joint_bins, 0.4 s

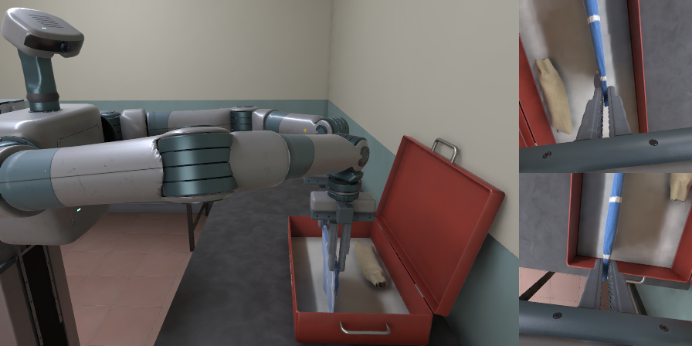R joints 101 18 -107 69 -74 81 -42, 730 -110 182, -2 1 -100, 100 0 -2, 10. L joints 91 18 -87 68 -89 93 -40, 729 101 180, -2 -2 -100, -100 1 2, 9. Torso joints 678. Base. Camera 595 -805 625, -5 95 -31, 100 5 -1

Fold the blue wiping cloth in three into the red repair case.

122 129 127 132 130 129 130 11 122 129 127 131 132 130 130 11 128 128 128 128
